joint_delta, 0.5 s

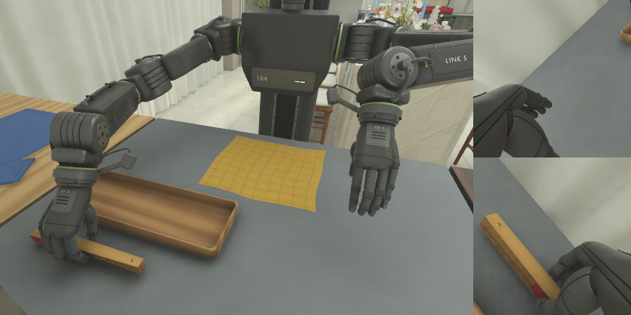R joints 74 25 -65 45 62 -55 8, 736 -225 22, 0 0 -100, 98 17 0, 17, tips 13 24 104, 17 54 105, 3 52 105, -11 50 103, -24 50 92. L joints 102 56 -101 117 61 -69 67, 533 202 106, 0 0 -100, -100 0 0, 81, tips 13 10 103, 18 -89 104, 3 -90 105, -11 -90 102, -24 -88 86. Torso joints 589. Base. Camera 932 112 403, -79 -26 -55, -31 95 0

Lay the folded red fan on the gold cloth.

R542510514523503441505485t501522492i500487496m500494498r501495498l501499500 B500500500
